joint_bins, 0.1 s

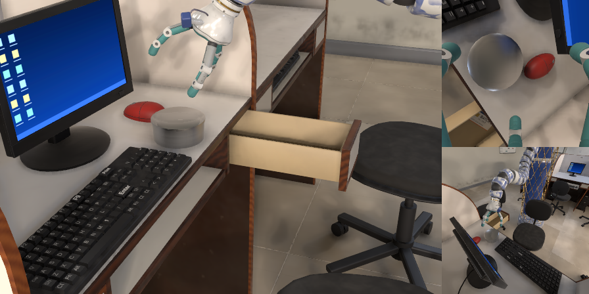R joints 62 15 -22 16 -27 -27 54, 817 -688 913, 46 -27 -84, -16 -96 23, 132, tips 0 -74 147, 64 37 147, -65 37 147. Torso joints 630. Camera 1229 398 1333, -37 -81 -46, -91 42 -1

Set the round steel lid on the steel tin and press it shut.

127 128 128 129 127 127 127 236 128 128 128 128 128 128 128 128 128 128
